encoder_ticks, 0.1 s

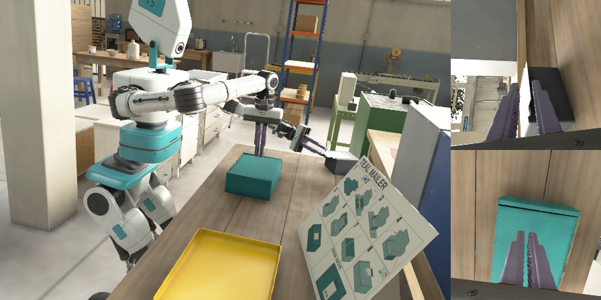R joints 105 25 -90 81 -77 96 -33, 510 -104 160, 2 4 -100, -100 0 -2, 6. L joints 62 51 -74 56 -1 32 -4, 735 316 81, 80 -59 -13, -23 -10 -97, 20. Torso joints 249. Base. Camera 699 -1353 579, -23 92 -32, 96 27 9
3248,2330,1021,2972,1175,3139,1677,6,2750,2623,1204,2682,2037,2416,1999,20,249,0,0,2048

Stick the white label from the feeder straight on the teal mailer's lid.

3248,2330,1021,2972,1175,3139,1677,8,2752,2626,1202,2687,2036,2411,2002,0,249,0,0,2048
